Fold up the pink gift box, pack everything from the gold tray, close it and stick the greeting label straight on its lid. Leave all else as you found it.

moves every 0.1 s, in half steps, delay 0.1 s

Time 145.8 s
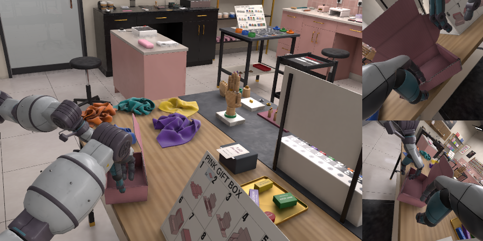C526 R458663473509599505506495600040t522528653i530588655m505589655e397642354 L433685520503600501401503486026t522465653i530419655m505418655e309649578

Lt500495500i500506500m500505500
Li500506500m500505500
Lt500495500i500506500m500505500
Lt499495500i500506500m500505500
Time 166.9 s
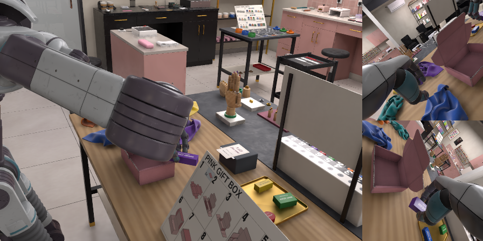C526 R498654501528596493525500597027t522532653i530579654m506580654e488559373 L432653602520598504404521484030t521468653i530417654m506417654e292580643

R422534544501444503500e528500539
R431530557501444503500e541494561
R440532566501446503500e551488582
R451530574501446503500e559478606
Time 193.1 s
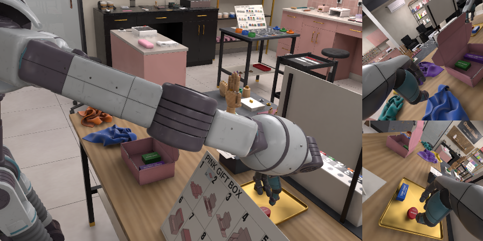C526 R576676476506600503465500593026t521528653i530583654m506566655e502571400 L432653602520598504404521484030t521468653i530417654m506417654e292580643

Rt500503501i500498501
Rt499502501i500498501
Rt500505500
Rt500506500i500495500
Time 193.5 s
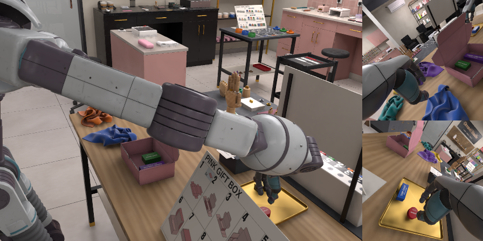C526 R576676476506600503465500593017t522535653i530580655m506564655e502571400 L432653602520598504404521484030t521468653i530417654m506417654e292580643

Rt500506500i500494500
Rt500505500
Rt500505500i500494500
Rt500505500i500494500
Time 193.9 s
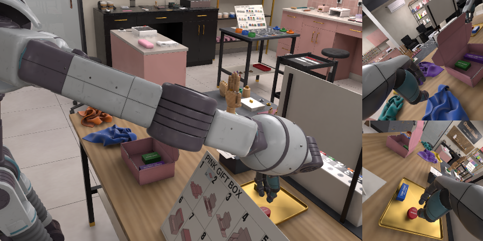C526 R576676476506600503465500593006t522542653i530573655m506564655e502571400 L432653602520598504404521484030t521468653i530417654m506417654e292580643

R500502500t499500500i500501500m500509500
R499512497498500504500t500495500i500506500m500512500
R498520495496500507500t500491500i500511500m500515500
R499516497t500489500i500512500m500513500
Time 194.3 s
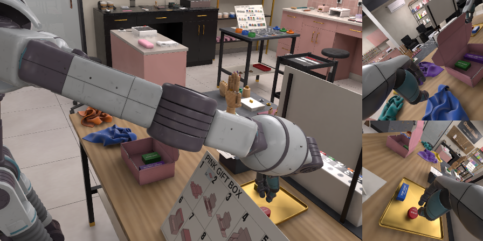C526 R576677475505600502465500593007t521543653i530572655m506571654e502572401 L432653602520598504404521484030t521468653i530417654m506417654e292580643

Rt500489500i500512500m500512500
Rt500488500i500511500m500511500
Rt500488500i500511500m500511500
Rt500488500i500511500m500511500
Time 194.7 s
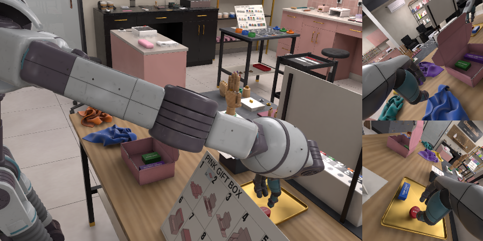C526 R576679475503600501465500593035t521531653i530586655m506586654e502573403 L432653602520598504404521484030t521468653i530417654m506417654e292580643

R500508500t500490500i500510500m500510500
R500536500
R500560500
R500552500e502530523
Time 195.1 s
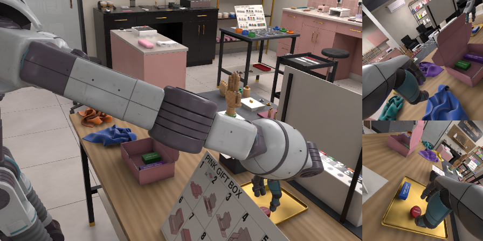C526 R576682475503600501465500594060t521518653i530598655m506599654e502575404 L432653602520598504404521484030t521468653i530417654m506417654e292580643

R502530501e502514514
R502518501e499514511
R496522498e496520507
R498512499
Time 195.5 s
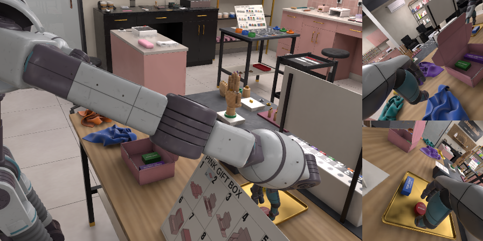C526 R576690475503600501464500593062t521517653i530599655m506599654e502581408 L432653602520598504403521484030t521468653i530417654m506417654e292580643

hold
hold
hold
hold
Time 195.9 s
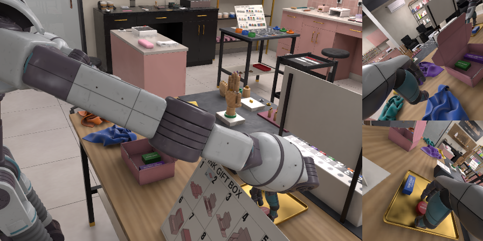C526 R576692475503600501464500593062t521517653i530599655m506599654e502582408 L432653602520598504404521484030t521468653i530417654m506417654e292580643

hold
R498500499 L498500499
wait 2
Rt500503500i500499500
Rt500506500i500496500m500496500
Rt500507500i500495500m500495500
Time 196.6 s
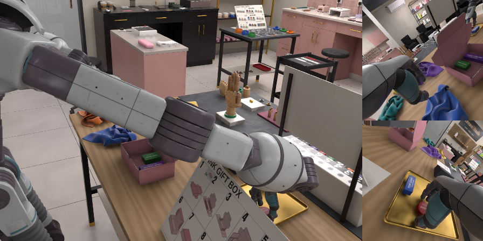C526 R575692475503600501464500593060t521518653i530599655m506599654e502582408 L432653602520598504404521484030t521468653i530417654m506417654e292580643

Ri500495500m500495500
Rt500504500i500494500m500495500
Rt500504500i500494500m500495500
Ri500494500m500495500
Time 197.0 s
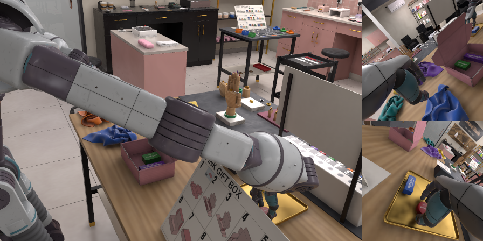C526 R575692475503600501464500593047t521525653i530592655m506593654e502582408 L432653602520598504404521484030t521468653i530417654m506417654e292580643

Rt500504500i500494500m500495500
Rt500504500i500494500m500495500
Rt500504500i500494500m500495500
Rt500505500i500494500m500495500
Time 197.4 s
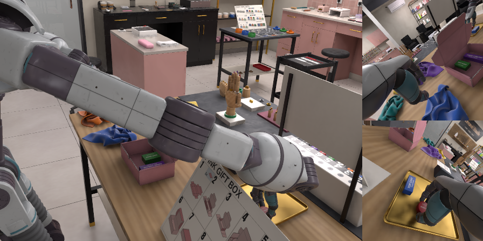C526 R575692475503600501464500593037t522529653i530585655m506587654e502582408 L432653602520598504404521484030t521468653i530417654m506417654e292580643

R500500500t500500499i500499500m500495500
Rt500505499i500496499m500499500
Rt501511498i500492498m500498499
Rt501518496i500489497m500497498
R500496500t501518496i500489497m500496498
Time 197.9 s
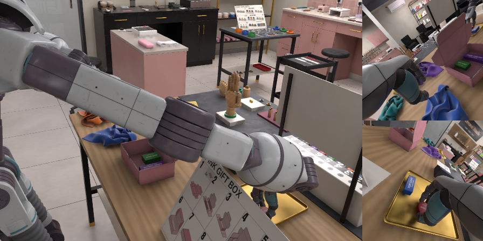C526 R575692475503600501464500593034t521529653i530583655m506584655e502582408 L432653602520598504404521484030t521468653i530417654m506417654e292580643

R500492500t501518496i499488497m500494498
R500480500 L499500502
R500466500
R500446500t502517496 L500500500
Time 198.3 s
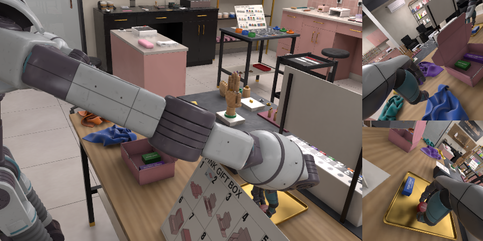C526 R575689475503600501465500593031t521531653i530581655m506585654e502581406 L432653602520598504404521484030t521468653i530417654m506417654e292580643

R500430500e502456474
R502440501
hold
R500500500
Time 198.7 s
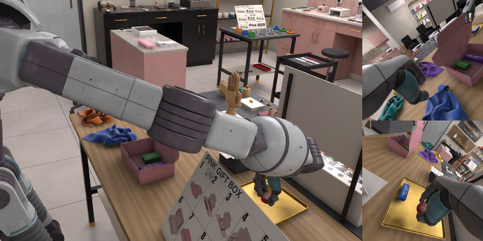C526 R575677475504600501465500594031t521531653i530581655m506585654e502573401 L432653602520598504404521484030t521468653i530417654m506417654e292580643

hold
hold
hold
R460482513
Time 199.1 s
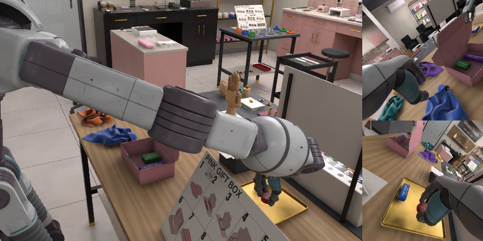C526 R575677475503600501465500593031t521531653i530581655m506585654e502573401 L432653602520598504403521484030t521468653i530417654m506417654e292580643

R423466528
R407458534e480456438
R405460533e481460448
R407462534e480466454
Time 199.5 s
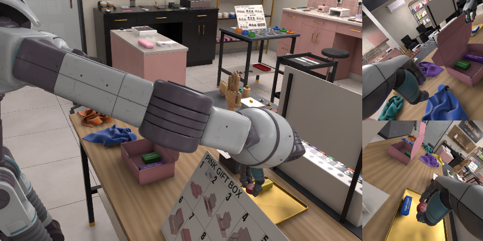C526 R560670480504600501465501594031t521531653i530581655m506585654e499567392 L432653602520598504404521484030t521468653i530417654m506417654e292580643

R409462535e482470460
R408464532501496503500e483474467
R408464532502496501500e484478470
R409460535503496499500e484476474
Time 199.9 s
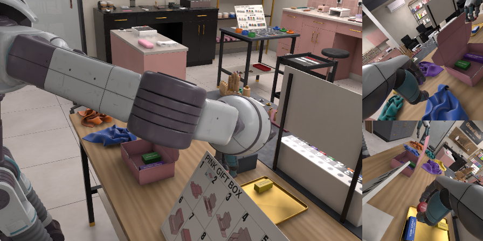C526 R540663488504600501463500593031t521531653i530581655m506585654e495560383 L432653602520598504404521484030t521468653i530417654m506417654e292580643

R404466535e488480480
R406466535500496500500e492480485
R406470535500496500500e496484491
R407474538502496501500e498486495
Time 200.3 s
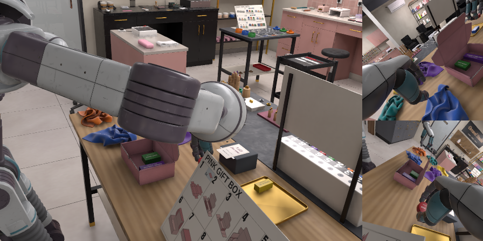C526 R519655495505600501461501592031t521531653i530581655m506585654e492555378 L432653602520598504403521484030t521468653i530417654m506417654e292580643

R410474540e501484503
R408486541500496500500e509488513
R407492547501496498500e515490523
R409508552e524498537
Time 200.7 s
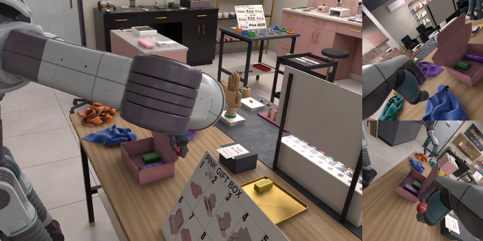C526 R499651504506600502459501591031t521531653i530581655m506585654e493551379 L432653602520598504404521484030t521468653i530417654m506417654e292580643

R417516559503496499500e532502552
R421524563e536506565
R427528569503496499500e539514578
R434530574e537522586
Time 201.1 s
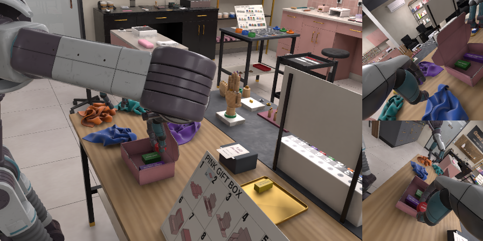C526 R481655517507600503457500590031t521531653i530581655m506585654e499551390 L432653602520598504404521484030t521468653i530417654m506417654e292580643

R435538575500496500500
R441538578
R442542579503498499500
R446548576
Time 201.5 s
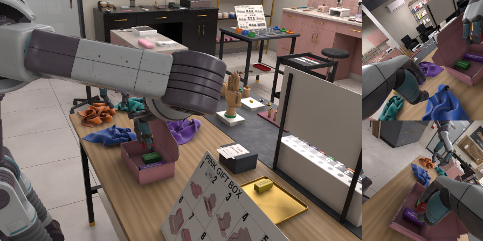C526 R468663534507600503455501589031t521531653i530581655m506585654e507558410 L432653602520598504403521484030t521468653i530417654m506417654e292580643

R455554571
R469572556
R486586538e492570547
R495586518e489558526
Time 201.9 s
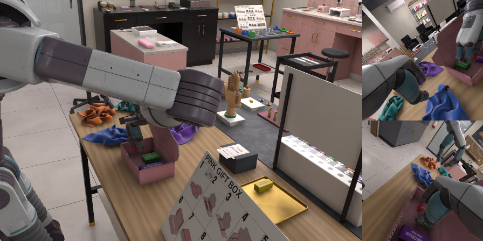C526 R459676547507600503454500589031t521531653i530581655m506585654e509573427 L432653602520598504403521484030t521468653i530417654m506417654e292580643

R503572504e488548510
R502552496e490536502
R502532496e494524499
R503516499e496512498
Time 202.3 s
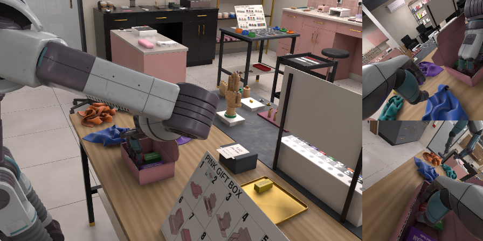C526 R459689549507600504454500589030t522532653i530579654m506585654e507583432 L432653602520598504404521484030t521468653i530417654m506417654e292580643

Ri500493498m501492498e498504499
Rt499508499i500497500m500494499
Rt500503500i500497500m500497500
Rt498486504i500512502m500505502
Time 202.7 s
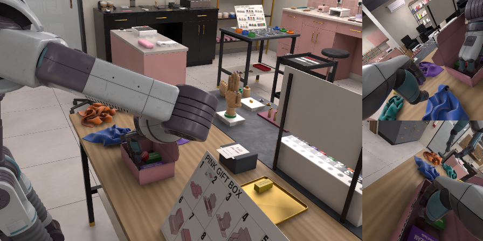C526 R459691549508600504454500589007t523547650i529571653m506578653e507584432 L432653602520598504404521484030t521468653i530417654m506417654e292580643

Rt499483503i500516502m500509501
Rt499480503i500519502m500512501
hold
hold
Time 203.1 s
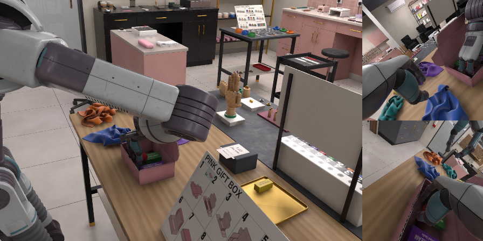C526 R459691549508600504454500589037t522530653i529587655m506588654e507584432 L432653602520598504404521484030t521468653i530417654m506417654e292580643

Rt500498500
hold
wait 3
R500496500
R498472499
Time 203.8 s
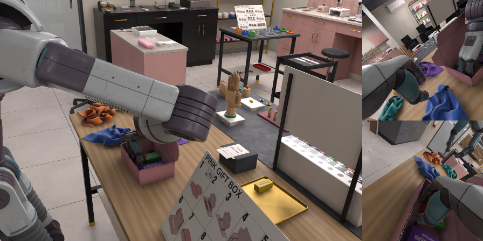C526 R459691549508600504454500589043t521526653i529590655m506590654e507584432 L432653602520598504404521484030t521468653i530417654m506417654e292580643

R497442496
R500416491
R507406481e513430471
R525414459e509420451
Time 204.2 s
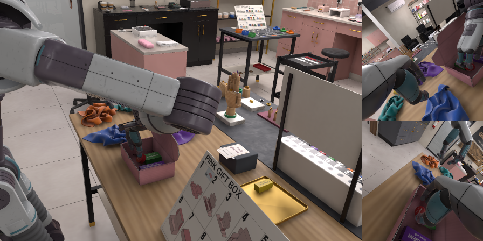C526 R459677547508600504455500589043t521526653i529590655m506590654e508578429 L432653602520598504404521484030t521468653i530417654m506417654e292580643

R543432437e501418431
R554448424e492424418
R559456418e483430413
R561464414e475440411
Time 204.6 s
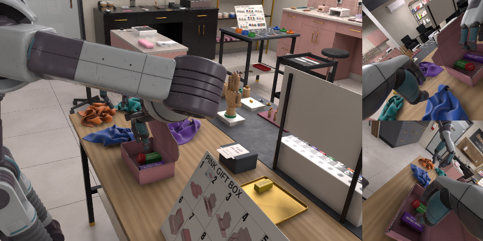C526 R468663534508600505455499589043t521526653i529590655m506590654e508562414 L432653602521598504404521484030t521468653i530417654m506417654e292580643

R563468415498500499500t500503500i500497500m500499500e468452408
R566472417499498497500i500498500e461466409
R570474419500498496500t500508499i500495499m500498500e456478409
R575478422t500501500i500499500m500498500e456488415
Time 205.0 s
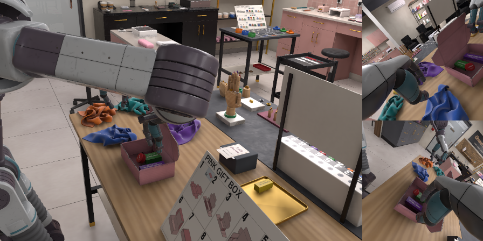C526 R482656516510599506454499589040t522528653i529588655m506589654e501551394 L432653602521598504404521484030t521468653i530417654m506417654e292580643

R579484428499498497500e458496427
R590488438502498496500e465500444
R595496449502500496500
R600508465500500496500
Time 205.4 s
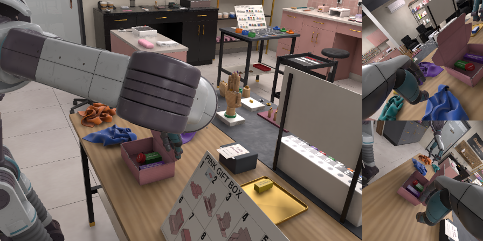C526 R500652501512599508453499588037t521529653i529587655m506587654e492550378 L432653602520598504404521484030t521468653i530417654m506417654e292580643

R605512483500498496500
R605522497500498496500e518514527
R605526506503500495500e524514537
R604526512503500495500e526518542
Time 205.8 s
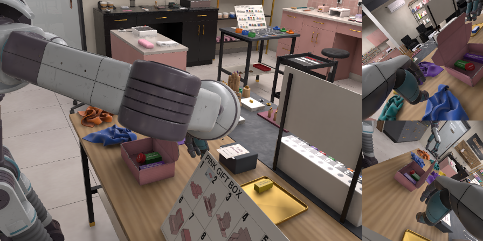C526 R522656498515598509452499588038t521529653i529588655m506587654e492554378 L432653602520598504404521484030t521468653i530417654m506417654e292580643

R601530513501500494500e526526547
R601528517501498494500e528528552
R602530520503498495500e528530556
R601532522503500495500e526532560
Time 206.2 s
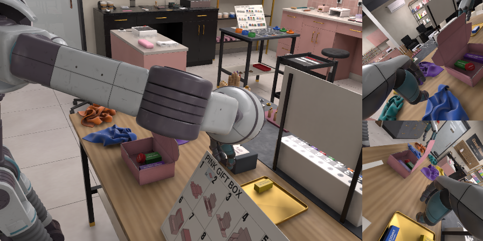C526 R545661502518598511451499587038t521529653i529588655m506587654e498559388 L432653602520598504403521484030t521468653i530417654m506417654e292580643

R600530524504500493500e524534564
R598530523e523536570
R598532523501500494500e522540576
R599532525502500492500e520542584
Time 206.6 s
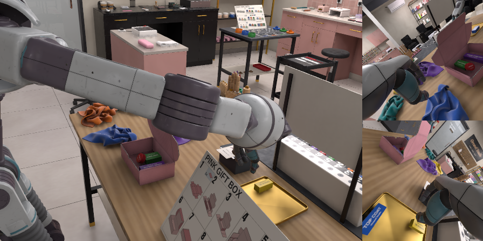C526 R567668507520597513450499587038t521529653i529588655m506587654e504567403 L432653602520598504403521484030t521468653i530417654m506417654e292580643

R591532524501498494500e517542587
R555520515500500496500e510526556
R520508505
hold
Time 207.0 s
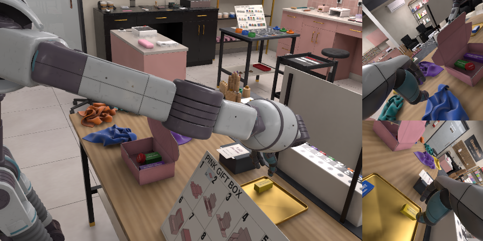C526 R582673511522596514449499586038t521529653i529587655m506587654e507576420 L432653602520598504403521484030t521468653i530417654m506417654e292580643

hold
hold
hold
hold
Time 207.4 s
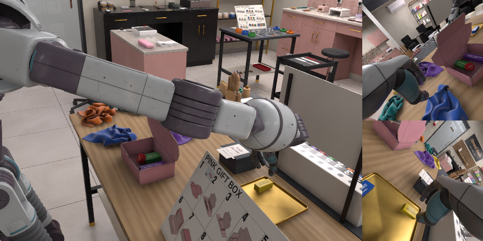C526 R582673510524596514450500586038t521529653i529587655m506587654e507575419 L432653602520598504404521484030t521468653i530417654m506417654e292580643

R502502501 L502500501
R502500501 L502500501
hold
hold
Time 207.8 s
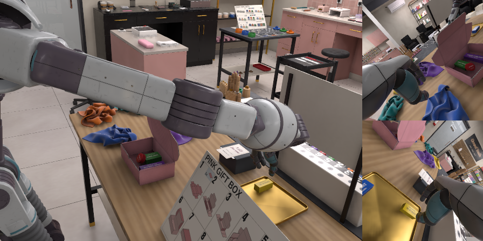C526 R583673511524596514450500586038t521529653i529587655m506587654e507575420 L432653602520598504404521484030t521468653i530417654m506417654e292580643

hold
R501542498
R504580497
R501582498e495548533
R504546502e496524521
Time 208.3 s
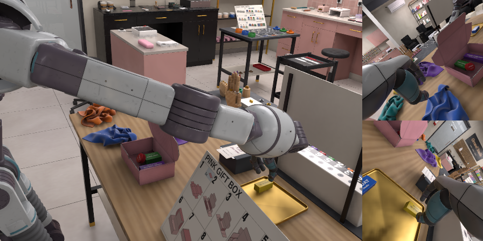C526 R583682510523596514450500586038t521529653i529587655m506587654e506582423 L432653602520598504403521484030t521468653i530417654m506417654e292580643

R502530501e496516516
R496532500e495520515
R496522500
R500506500
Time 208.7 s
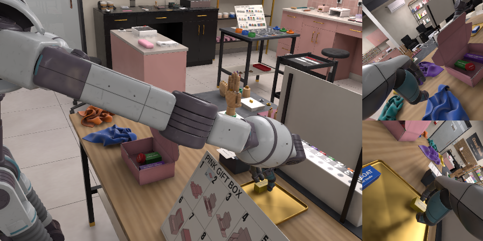C526 R583690510523596514450500586038t521529653i529587655m506587654e505587428 L432653602520598504404521484030t521468653i530417654m506417654e292580643

hold
Rt500502500i500497500m500499500
Rt500505500i500494500m500496500
hold
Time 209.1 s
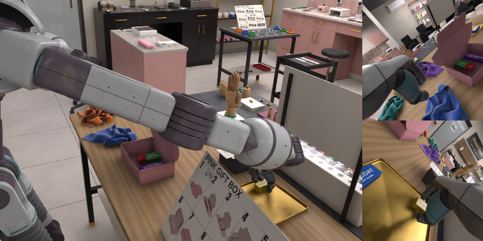C526 R583691510524596514450500586037t521529653i529587655m506587654e505587428 L432653602520598504404521484030t521468653i530417654m506417654e292580643

Rt500505500i500494500m500495500
Rt500504500i500494500m500495500
Rt500504500i500494500
Rt500499499i500499499m500495500
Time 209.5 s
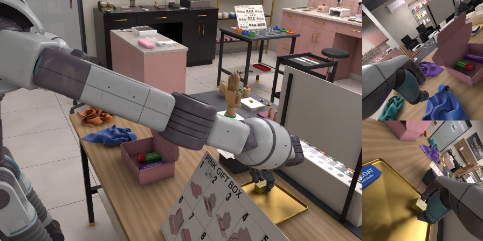C526 R583691510524596514450500586026t522534654i529581655m506582654e505587428 L432653602520598504404521484030t521468653i530417654m506417654e292580643

R500496500t500504499i500496499m500499500
R500488500t501511497i500492498m500499499
R502472501t501518495i500489497m500498498
R502456501t501519495i500488496m500496498
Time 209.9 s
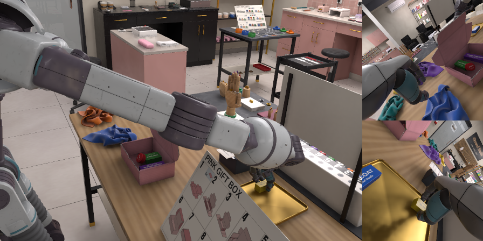C526 R583690511524596514450500586025t521534653i529579655m506580655e505586427 L432653602520598504404521484030t521468653i530417654m506417654e292580643

R500440500e506460474
R499432497t502516496m500495498e507454472
R500452500e504470484
Re502492496
